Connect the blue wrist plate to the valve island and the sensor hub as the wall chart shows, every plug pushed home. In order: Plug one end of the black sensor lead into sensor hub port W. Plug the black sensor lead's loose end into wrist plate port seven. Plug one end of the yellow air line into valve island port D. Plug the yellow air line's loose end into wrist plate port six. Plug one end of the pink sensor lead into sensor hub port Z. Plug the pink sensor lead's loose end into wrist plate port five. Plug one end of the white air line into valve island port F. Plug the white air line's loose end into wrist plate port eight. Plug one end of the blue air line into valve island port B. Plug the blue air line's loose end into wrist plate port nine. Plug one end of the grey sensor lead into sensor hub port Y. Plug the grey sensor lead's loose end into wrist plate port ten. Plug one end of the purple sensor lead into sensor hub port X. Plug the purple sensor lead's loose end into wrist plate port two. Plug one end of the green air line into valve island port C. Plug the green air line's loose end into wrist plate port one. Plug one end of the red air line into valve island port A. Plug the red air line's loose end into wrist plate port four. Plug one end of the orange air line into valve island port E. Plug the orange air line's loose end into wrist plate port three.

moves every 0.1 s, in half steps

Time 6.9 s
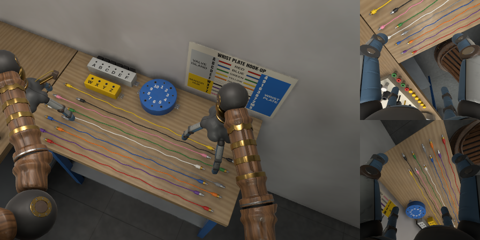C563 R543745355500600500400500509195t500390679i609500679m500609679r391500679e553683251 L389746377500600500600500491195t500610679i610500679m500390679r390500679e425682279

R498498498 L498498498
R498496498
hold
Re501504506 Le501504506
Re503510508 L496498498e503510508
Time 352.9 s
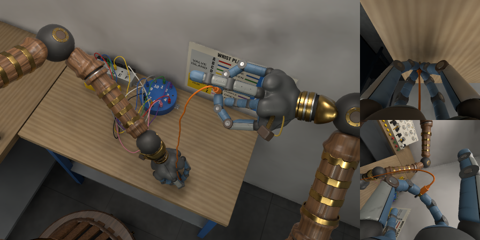C563 R528648343414534537522460589007t500487661i621500675m500514661r385500677e560689241 L514799337541590483469531590008t500513678i515500678m501486678r488500678e414682404

L466426514t501485491e476444529
L457410519t501485491e470426535
L452408531t501485491
R496500500 L451416543500500502500t501485491
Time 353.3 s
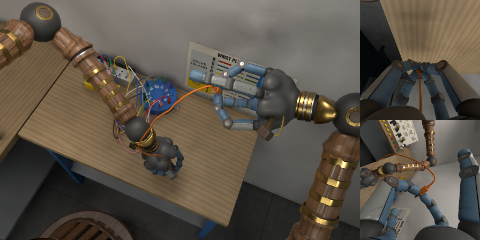C563 R528648343414534537522460589007t500487661i621500675m500514661r385500677e560689241 L507783340541589483469531590008t500513678i515500678m501486678r488500678e405668412

R489520505498502502500 L449432558502498504500t501485491
R483544510498504504500 L447446572502496504500t501485491e444426528
R478566514495508505500 L448462584502496504500t501485491m501518490
R474580515493510507500 L451478591501494506500t501485491
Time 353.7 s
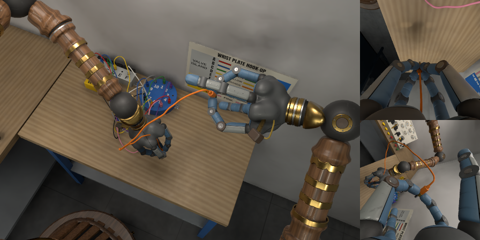C563 R525658346414533540527463589007t500487661i621500675m500514661r385500677e557697239 L495768357540591486466529590008t500513678i515500678m501486678r488500678e391653419

R472586519495510507500e469570488 L451488593501494506500t501485491
R474588519495510507500e467566486 L452492597501494506500t502485491e446460512
R474588517493510507500e463566488 L454494597502494504500t502485491e451464508
R472586517493510507500e459564489 L454494597504494504500t502485491e453470507
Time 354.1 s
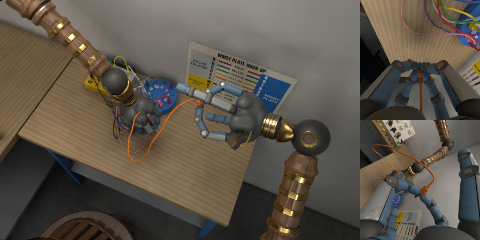C563 R520678350415529545536469588007t500487661i621500675m500514661r385500677e548713236 L484767379537592488461527588008t500513678i515500678m501486678r488500678e378644422

R472588517493510507500e457562491 L454496597503494506500t502485491e453476507
R472588519493510507500e455560493 L455494595501494506500t502485491e455482505
R472588519493510507500e453558492 L455494595502494504500t502485491e453488505
R472588519495510507500e450556494 L455494595504494504500t502485491e453494505
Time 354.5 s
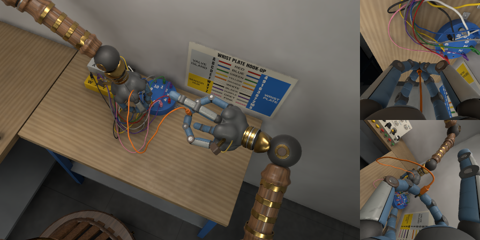C563 R514698355417525550545476586007t500487661i621500675m500514661r385500677e537728233 L475766401534594491456524586008t500513678i515500678m501486678r488500678e367639424

R472586517493512507500e448552494 L455494595504494504500t502485491e455500503
R472586519493512505500e448550496 L455496595504494504500t502485491e459504503
R474588517493510505500e448546498 L453496595503494506500t502485491i476502484e462508502
R474588517493510507500e446544500 L455494595503494506500t502485491e464512502
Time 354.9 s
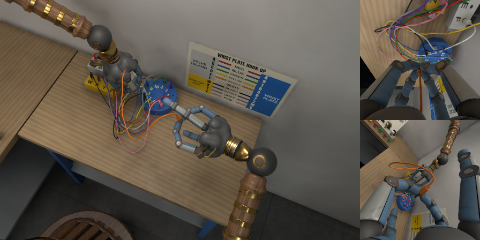C563 R509718359420522556553483583007t500487661i621500675m500514661r385500677e524740231 L464765423530595495451520585008t500513678i515500678m501486678r488500678e356639424

R474586519493510507500e443542501 L457496596504492504500t502486491e468514502
R474588517493510507500e443540503 L455500593504492504500t502485491e474516501
R474588517493510507500e443538503 L457510592503492506500t502485492e486522502
R474588517493510505500e445534506 L459526590503490508500t502485492e498530504
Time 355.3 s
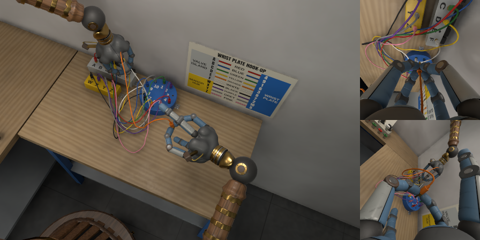C563 R504735363423519560559489580007t500487661i621500675m500514661r385500677e510750231 L456765442528596498446517583008t500513678i515500678m501486678r488500678e349642424

R474588517493510505500e445530506 L465548578505488509500t502485491e514540504
R474586517493510507500e447528508 L470564567507488509500t502485491e526544503
R478574514493508505500e457522509 L480566548507490509500t502485491e534544504
R485558510494508503500e467514508 L487558529507490509500t502485491e534540502
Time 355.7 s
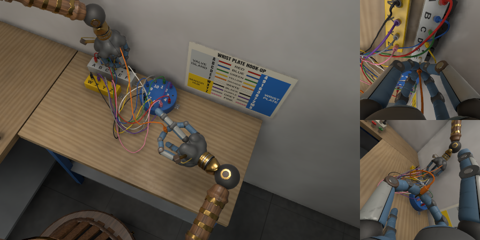C563 R498757369427517566566497575007t500487661i621500675m500514661r385500677e496757233 L448779460520598503438511578008t500513678i515500678m501486678r488500678e353651425

R489540505496506504500e479508506 L494542513505492505500t500486491i478500487m499521487r521500486
R492526501 L497528506504496502500e516530500
R494512499 L498512502504498502500e506520499
hold
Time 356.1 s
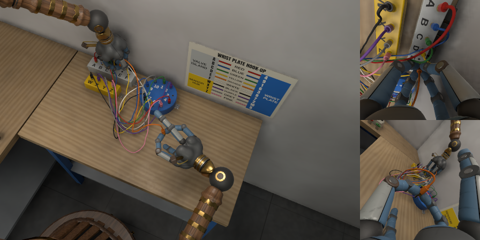C563 R496763370428517567568500573007t500487661i621500675m500514661r385500677e492759233 L446786463517598505435507576008t500513678i515500679m500486678r488500678e355656425

hold
hold
hold
hold
R500498496 L500500496
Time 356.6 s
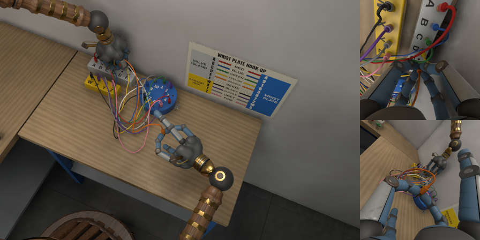C563 R496763370428518567568500573007t500487661i621500675m500514661r385500677e492759233 L447786463517598506435507576008t500513678i515500679m500486678r488500678e355656425

R503498494 L503500494
hold
hold
hold
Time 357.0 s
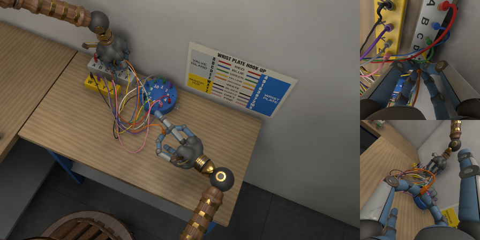C563 R496763370428518567568500573007t500487661i621500675m500514661r385500677e493759233 L447786463517598506435506576008t500513678i515500679m500486678r488500678e356656425

L496508498
L494518497498500498500
L496518498
L500512498
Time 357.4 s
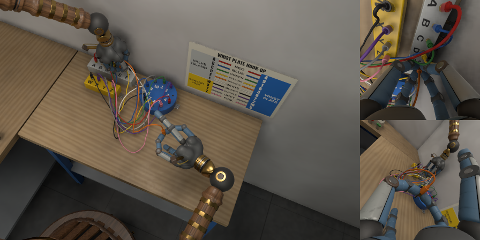C563 R496763370428518567568500573007t500487661i621500675m500514661r385500677e493759233 L446789463518598505435508575008t500513678i515500679m500486678r488500678e355659425

L502510498
L502510498
L502510498
L500510500
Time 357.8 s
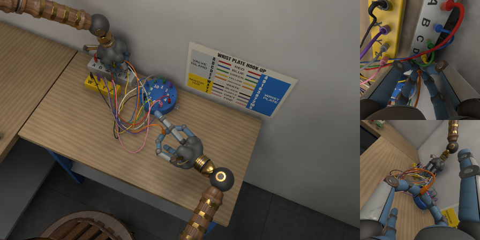C563 R496763369428518567568499573007t500487661i621500675m500514661r385500677e493759233 L447791463517598505435507576008t500513678i515500678m500486678r488500678e356661425

hold
hold
L500510500
L500516498
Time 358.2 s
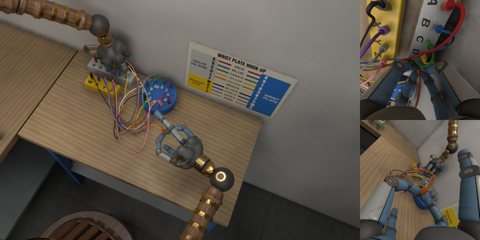C563 R496763370428518567568500573007t500487661i621500675m500514661r385500677e493758233 L447792463517598505435508576008t500513678i515499678m500486678r488500678e356662425

L500518498
L500522498
L500524498
L500522498
